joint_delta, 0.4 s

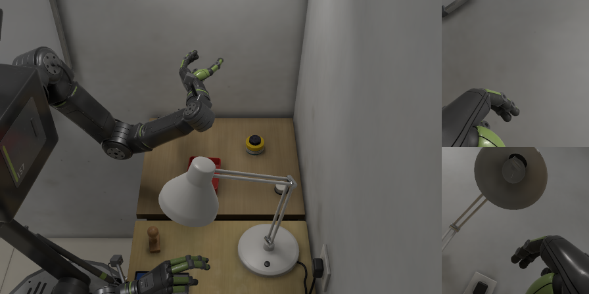R joints 0 21 -22 100 29 18 -5, 524 -117 172, 87 39 -30, 31 4 95, 72, tips 15 4 124, 24 90 126, 7 91 125, -10 41 66, -21 39 60. L joints 28 8 -4 100 88 107 -27, 425 457 357, 36 92 12, 91 -38 17, 72, tips 15 -3 124, 24 -90 125, 6 -91 125, -10 -40 66, -21 -39 60. Torso joints 434. Base. Camera 709 -766 1281, -14 69 -71, 98 19 0

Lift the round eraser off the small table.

R547527461474354546357501t500500500i500501501m500500500r500500500l500500500 L476550552309260463883501t500500500i500500500m501500500r500500500l500500500 B500500500
